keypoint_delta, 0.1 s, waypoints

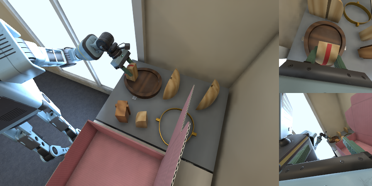R -550 273 -108, 64 7 77, 74 21 -64, 110. L -82 649 522, 56 79 -26, -41 0 -91, 47. Base. Camera 1596, -6 86 50, 100 6 0

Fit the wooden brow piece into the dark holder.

R500500500501500499501500499 L499509499506501512497501495 B500500500
